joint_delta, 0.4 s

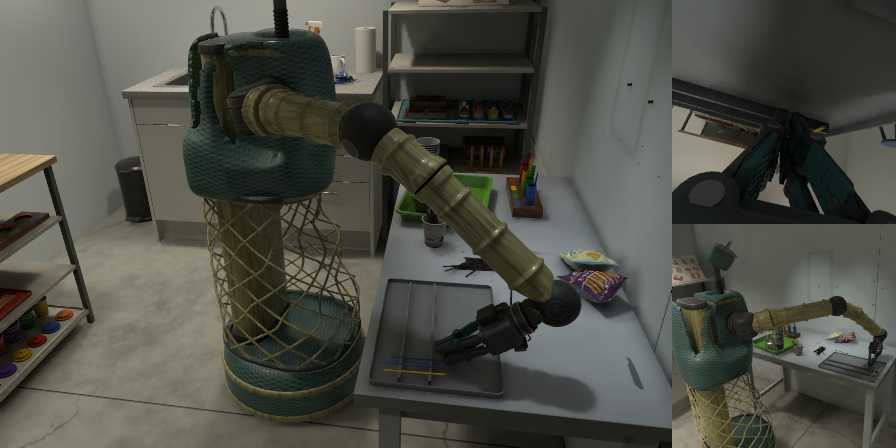R joints 102 34 19 55 -51 -104 -17, 714 -618 44, -79 -19 -58, 23 -97 0, 3. Torso joints 592. Base. Camera 874 -1502 778, -37 82 -45, 92 39 -4

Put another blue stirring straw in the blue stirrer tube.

R561526510567486532514501 T499 B500500500
